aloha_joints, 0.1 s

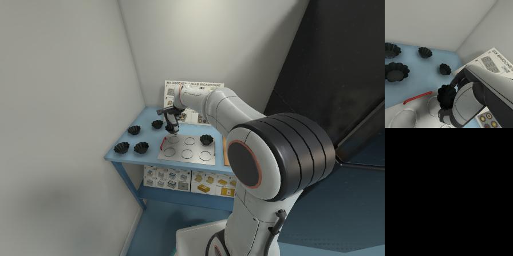R joints -11 4 104 0 42 -28, 635 156 956, 0 0 -100, 93 37 0, 41, tips 21 23 176, 21 109 178, 9 62 97, -14 58 86, -31 57 78. Torso joints 363. Base. Head -10 39. Camera 26 142 1441, 76 -14 -63, -17 -98 0
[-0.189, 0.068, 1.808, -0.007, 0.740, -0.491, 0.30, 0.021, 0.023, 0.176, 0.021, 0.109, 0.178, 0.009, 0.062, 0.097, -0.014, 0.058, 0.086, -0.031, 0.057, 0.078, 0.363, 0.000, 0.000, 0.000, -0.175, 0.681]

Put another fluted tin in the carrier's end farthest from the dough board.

[-0.189, 0.072, 1.821, 0.003, 0.721, -0.491, 0.19, 0.021, 0.027, 0.176, 0.021, 0.106, 0.177, 0.009, 0.062, 0.097, -0.014, 0.058, 0.086, -0.030, 0.057, 0.078, 0.363, 0.000, 0.000, 0.000, -0.175, 0.681]
